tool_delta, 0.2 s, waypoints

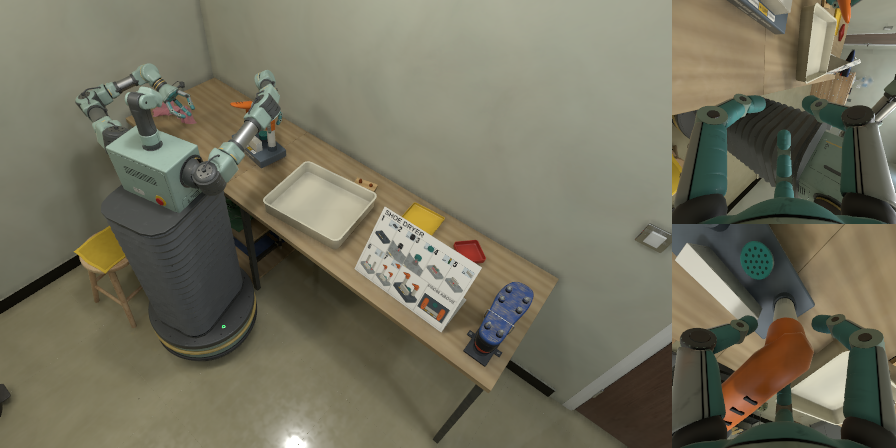R -262 1234 1705, 2 100 0, 90 -1 -43, 69, tips 0 -42 146, 37 22 147, -36 21 146. L -633 1160 1680, 72 57 -39, 67 -72 19, 48, tips 0 32 147, 28 -16 146, -27 -16 146. Base. Camera 1429, 4 75 66, 100 -5 0

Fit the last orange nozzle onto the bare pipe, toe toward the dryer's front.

R500500500500500500505t500497500i502501500m498501500 L500500500500500500501t500500500i500500500m500500500 B500500500
